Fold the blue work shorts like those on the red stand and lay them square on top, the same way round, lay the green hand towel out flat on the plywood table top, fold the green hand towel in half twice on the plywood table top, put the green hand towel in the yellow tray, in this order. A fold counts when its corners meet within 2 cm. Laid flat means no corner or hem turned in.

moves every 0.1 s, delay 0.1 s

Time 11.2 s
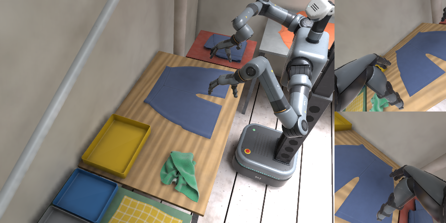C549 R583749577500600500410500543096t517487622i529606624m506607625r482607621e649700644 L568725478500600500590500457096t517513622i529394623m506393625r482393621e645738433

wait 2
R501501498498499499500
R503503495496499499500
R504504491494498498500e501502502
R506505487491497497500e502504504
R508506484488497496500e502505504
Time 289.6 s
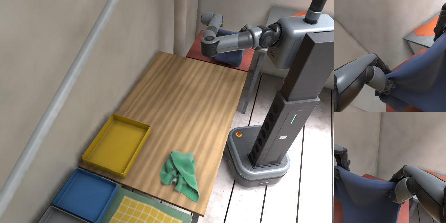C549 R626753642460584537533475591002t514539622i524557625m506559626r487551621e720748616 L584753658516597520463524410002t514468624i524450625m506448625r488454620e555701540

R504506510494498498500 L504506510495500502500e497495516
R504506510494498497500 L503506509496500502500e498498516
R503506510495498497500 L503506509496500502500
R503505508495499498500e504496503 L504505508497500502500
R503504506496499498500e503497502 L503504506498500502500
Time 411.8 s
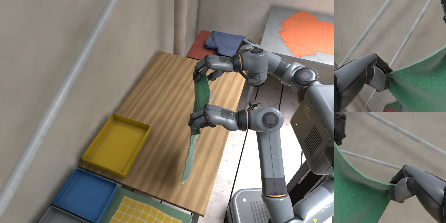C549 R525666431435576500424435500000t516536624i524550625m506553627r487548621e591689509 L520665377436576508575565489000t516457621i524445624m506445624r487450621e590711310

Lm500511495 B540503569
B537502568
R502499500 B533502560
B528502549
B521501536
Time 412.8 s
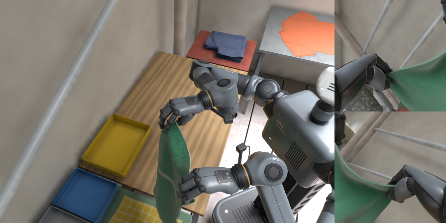C549 R498666378439576480427435476000t516536624i524550625m506553627r487548621e537688474 L510666326436576489575565513000t515457621i524445624m506444624r487450621e598711285

B503500478
R497501499e501498503 L497502499 B503500473
Re501498503 B503500468
R502499503 B504500462
B504500457
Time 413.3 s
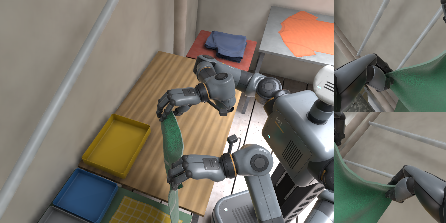C549 R495666390437576485426435482000t516536624i524550625m506553627r487548621e543688483 L503666337436576494576564507000t515457621i524445624m506445624r487450621e587711289

R500500501 B505500452
L498500500 B505500448
B506500444
B507500439
R501499502 L502499502500501500500 B507500435
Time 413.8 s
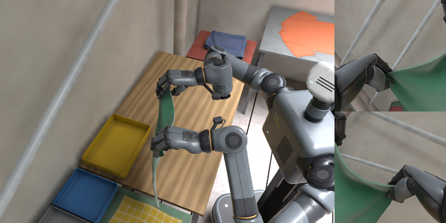C549 R494666417435576497424435496000t516536624i524550625m506553627r487548621e558688499 L491666363436576506576564493000t516457621i524445624m506445624r487450621e565710301

B507500430
B507500427
B508500424
B508500421
B509500418
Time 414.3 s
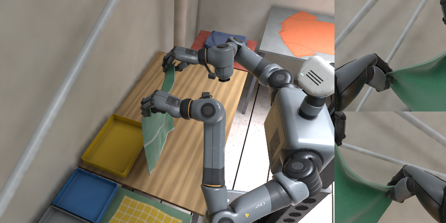C549 R500666454437576514425435516000t515536624i524550625m506553627r487548621e583688517 L484666402440576523572564473000t516457621i524445624m506445624r487450621e539711323

B509500416
B509500414
B509499412
L501499500 B509499411
Rt508541478 B509499411
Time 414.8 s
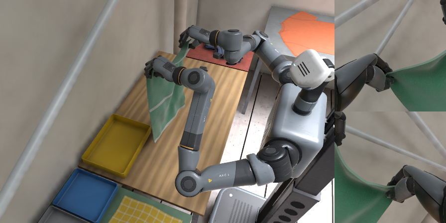C549 R519666494444576532434435538000t515537624i524550625m506553627r487548621e617688529 L488666450450577540560564452000t516457621i524445624m506445624r487450621e516711357

R502500500500501500500 B509499412
B510499411
B510499412
B509499412
B509499414
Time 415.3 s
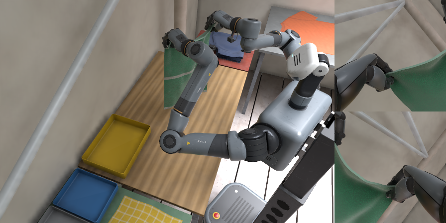C549 R551666528458576549450435558000t514537624i524550625m506553628r487548621e655688529 L507666496465576554541564436000t516457621i524445624m506445624r487450621e504710400

R501499499 B509499416
B509499418
Li498521490 B508499420
B508499423
R500499499 Lm500511495 B508499426
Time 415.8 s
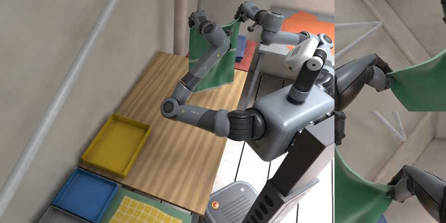C549 R591666549475576559470435570000t514538624i524550625m506554628r487548621e690688518 L539666532483577562520564426000t516457621i524445624m506445624r487450621e506710441

Lt506469483 B507499430
Li498521489 B507500434
Lm500511495r500501500 B507500438
Li498522489 B506500441
B505500446
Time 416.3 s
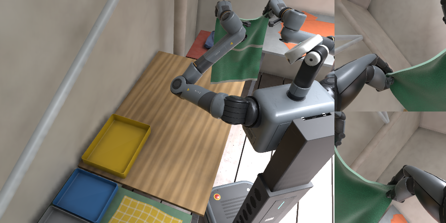C549 R627666556491576564489435576000t514538624i524550625m506554628r487548621e715688502 L573666553500576564500564424000t516457621i524445624m506445624r487450621e518710474

Lt506469482 B505500451
R499499499 L499500499m500512495 B505500456
B504500460
B504500466
R499500499 L499499499 B503500471
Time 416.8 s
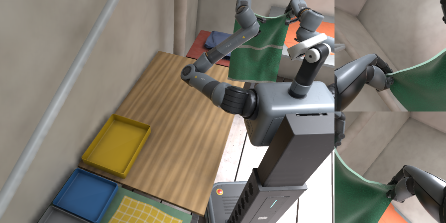C549 R653666556502576565503435576000t513538624i524550625m506554628r487548621e729688486 L599666563511576563486564425000t516457621i524446624m506445624r487451621e531711494

B503500477
L499499499 B502500482
R498500500500499500500 L498499499 B501500488
B500500493
L499500499
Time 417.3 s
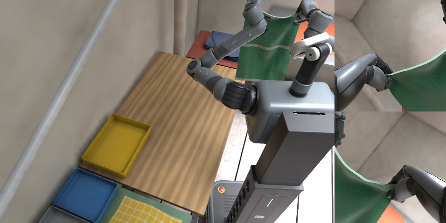C549 R664666554507576564509435576000t513538624i524549625m506554628r487548621e735688478 L611666565517576562480564426000t516457621i524446624m506445624r487451621e537711502

R500499499
hold
hold
hold
hold
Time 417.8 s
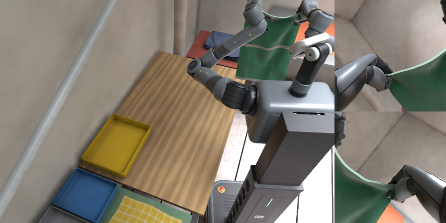C549 R665666554507576564509435576000t513538624i524549625m506554628r487548621e735688478 L612666565517576562480564426000t516457621i524446624m506445624r487451621e538711503

hold
hold
hold
hold
hold
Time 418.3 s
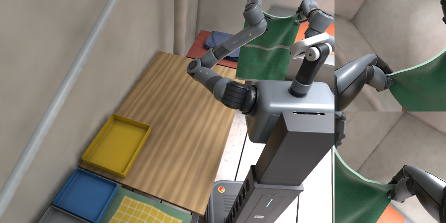C549 R665666554507576564509435576000t513538624i524549625m506554628r487548621e735688478 L612666565517576562480564426000t516457621i524446624m506445624r487451621e538711503

hold
hold
hold
hold
hold
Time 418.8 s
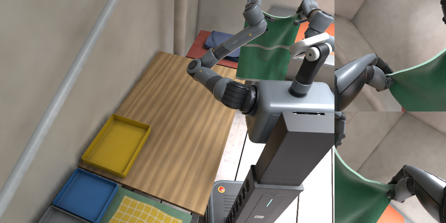C549 R665666554507576564509435576000t513538624i524549625m506554628r487548621e735688478 L612666565517576562480564426000t516457621i524446624m506445624r487451621e538711503

hold
hold
hold
hold
hold
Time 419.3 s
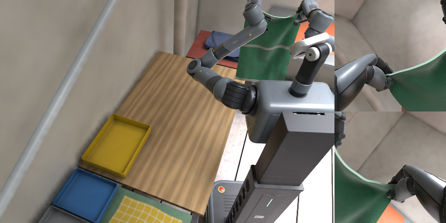C549 R665666554507576564509435576000t513538624i524549625m506554628r487548621e735688478 L612666565517576562480564426000t516457621i524446624m506445624r487451621e538711503

hold
hold
hold
hold
hold
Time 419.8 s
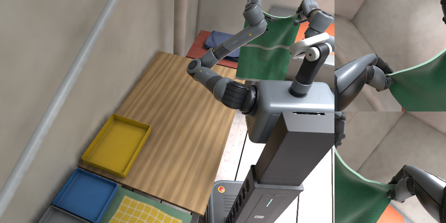C549 R665666554507576564509435576000t513538624i524549625m506554628r487548621e735688478 L612666565517576562480564426000t516457621i524446624m506445624r487451621e538711503

R498500503 L498500503
R495500506 L495500507
R492500511 L492500513500501500500
R490500514500501500500 L489500516
R488501517 L487501519500501500500
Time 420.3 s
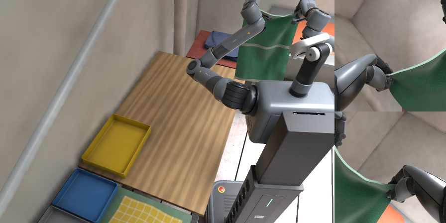C549 R662666557508576564509436576000t513538624i524549625m506554628r487548621e733688480 L610666569517576562479564426000t516457621i524446624m506445624r487451621e537711502

R487500517 L487501520500501500500
R486501518 L486501521500501500500
R486501518500501500500 L486501521500502500500
R487502518 L486501520
R487501517 L486501520
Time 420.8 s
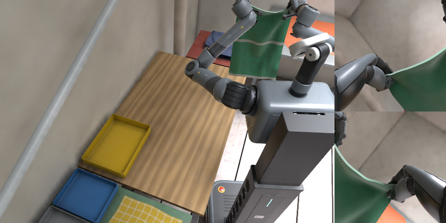C549 R655666567509577564510436576000t513538624i524549625m506554628r487548621e725688488 L603666580519577561477564426000t516457621i524446624m506445624r487451621e535711501

R486502517 L487502521501501500500
R487501517501501500500 L487501521
R487503518 L487502520500501500500
R486502517500501501500e485497509 L487502520500501500500
R486503517e485495508 L487502520500502500500
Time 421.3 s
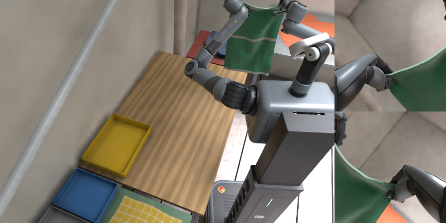C549 R648668577510577564511436576000t513538624i524549625m506554628r487548621e717687494 L596668592519577561476564427000t516457621i524446624m506445624r487451621e534711501

R486502516500501500500 L486502520
R486502516 L486502520501502499500t506468482
R486502516501501500500 L487503521501502499500
R486503517501502500500 L487503521500502500500
R486503517 L487503521500502500500
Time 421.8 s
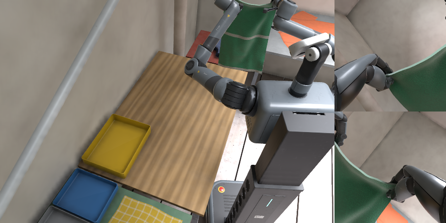C549 R641669587511577563513436576000t513538624i524549625m506554628r487548621e708686499 L589669604522577560474564428000t516457621i524445624m506445624r487451621e535709502

R486504516500501500500 L487503520
R486504515500501500500 L487504520501502500500
R486504515500502500500 L487504520
R486505516 L487505520500502500500
R486506516501501501500 L487505520500502500500
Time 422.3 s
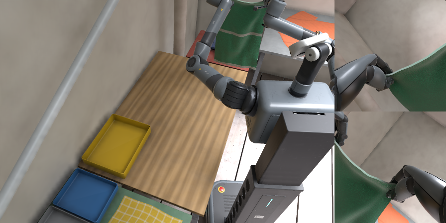C549 R634671596513577562515436576000t513538624i524549625m506554628r487548621e697685503 L582671615524577560472564429000t516457621i524445624m506445624r487451621e537705503

R487507515501502501500 L487507520500502500500
R488508514 L488508519500502500500
R488511513500502500500 L489511517501502500500
R491516508500502500500e489502501 L492516510501502500500
R494520502501502500500 L494521503500502500500e495507497
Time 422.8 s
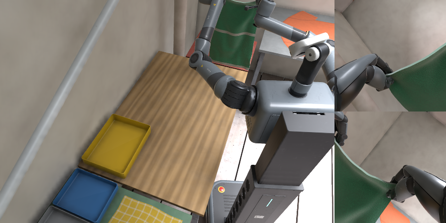C549 R627677604514577562518436575000t513538624i524549625m506554628r487548621e687685505 L576676626526576559469564430000t516457621i524445624m506445624r487451621e540701506

R496522495 L495522496
R496521489500500500500 L496520490
R495518484 L494518484
R494513483 L493512482
R495507488 L495507488
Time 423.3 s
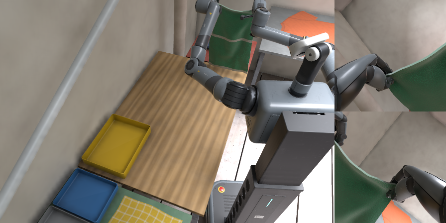C549 R624687599515576563518436574000t513538624i524549625m506554628r487548621e687690505 L573687621527577558468564431000t516457621i524445624m506445624r487451621e535708502

hold
L501500500
hold
hold
hold
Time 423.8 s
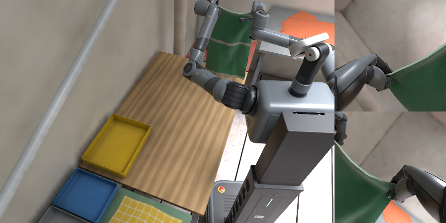C549 R624689598515577562519436574000t513538624i524549625m506554628r487548621e688691505 L572689620527577558468564430000t516457621i524445624m506445624r487451621e532711499

hold
R499498499 L499499499
R500499499
hold
hold
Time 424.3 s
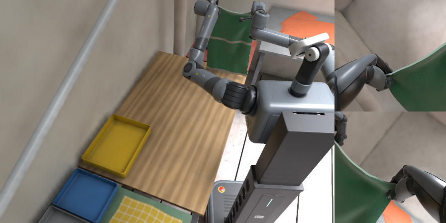C549 R623688597515577562518436574000t513538624i524549625m506554628r487548621e688691505 L572688619527577558468564430000t516457621i524445624m506445624r487451621e532711499

hold
R497503491 L497504491
R494508482500501500500 L493508482501500501500
R492510478 L491510478
R491510478 L491509477
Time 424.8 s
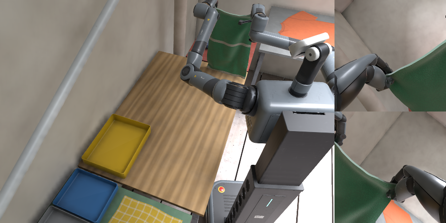C549 R622691593516577562519436574000t513538624i524549625m506554628r487548621e688692505 L570691615527576559467565431000t516457621i524445624m506445624r487451621e529714497

R491511479499500500500 L491511478499500500500
R492512479e499506500 L492512480
R492513480e499504500 L493512481
R492512480499500500500 L493512480499501501500
R492512480 L492513480
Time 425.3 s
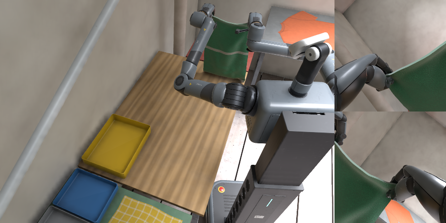C549 R617697582516577562519436575000t513538624i524549625m506554628r487548621e689696505 L565697604527577558468564430000t516457621i524445624m506445624r487451621e521721487

R492513480 L493514481
R492515481499500500500 L493514481499500500500
R493515481 L493515481
R493515481 L493515482
R493515482499501501500e497507499 L493515482
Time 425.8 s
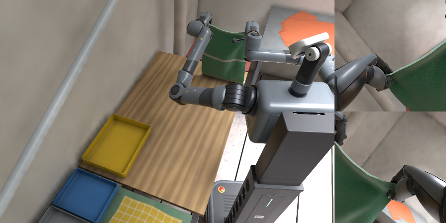C549 R612705571515578561519437575000t513538624i524549625m506554628r487548621e687701504 L561705593526578557467563430000t516457621i524445624m506445624r487451621e515726476

R493515482e497507499 L493516482499500500500
R493516482e496507499 L493516482
R493517482 L493517483499501501500
R493516483499500500500 L493517483
R493516483 L493516483
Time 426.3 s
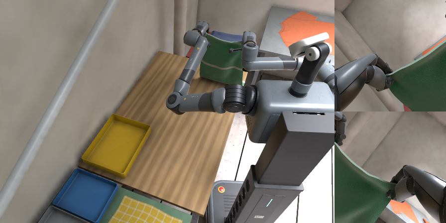C549 R608714561515578560520438576000t513538624i524549625m506554628r487548621e685705504 L556714584526578557466562429000t516457621i524445624m506445624r487451621e512730464

R493516483 L494516483499500500500
R493517482499500500500 L494517483
R493517482 L494517483
R493516483 L493517483
R493517483 L493517483499500501500
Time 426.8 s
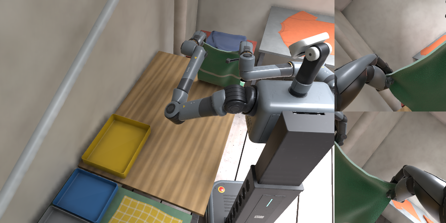C549 R604723552515579560519439577000t513538624i524549625m506554628r487548621e682711502 L552723574526579556466562429000t516457621i524445624m506445624r487451621e510734453

R494517483499500500500e493507498 L493517483
R493517483e493506498 L494517483
R494517483e492511496 L494518483
R493517483e491524491 L494517483499500500500
R494516485499501500500e490536484 L494517485
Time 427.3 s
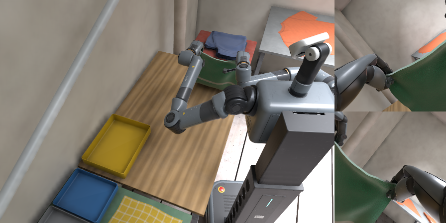C549 R600732543515579559519439577000t513538624i524549625m506554628r487548621e678716501 L548732565525579556466561428000t516457621i524445624m506445624r487451621e509736440

R495514487e491535482 L495514487
R496511490e494524486 L496511490
R497508493e496515491 L497508493
R499504496 L499504496
L500501499
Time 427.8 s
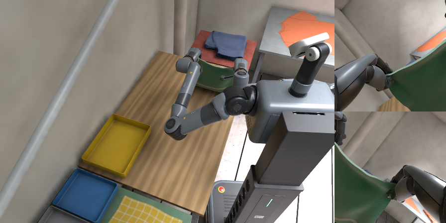C549 R598738537515580558520440577000t513538624i524549625m506554628r487548621e674730494 L546738559525580555466561428000t516457621i524445624m506445624r487451621e509737432

hold
hold
hold
hold
R501500500
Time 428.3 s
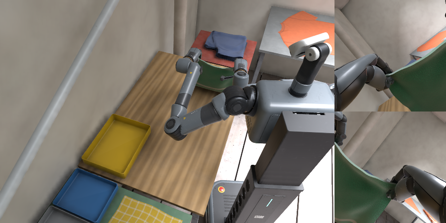C549 R598738537515580558520440577000t513538624i524549625m506554628r487548621e674731494 L546739559525580555466561428000t516457621i524445624m506445624r487451621e509737431

R501501501
hold
hold
hold
hold
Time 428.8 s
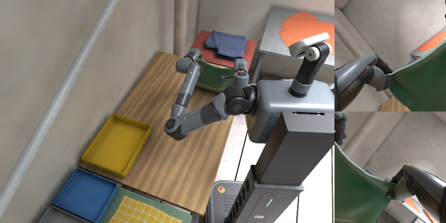C549 R598739538515580558520440577000t513538624i524549625m506554628r487548621e674731493 L546739559525580555466560428000t516457621i524445624m506445624r487451621e509737431

hold
hold
hold
hold
R501500501 L501500501
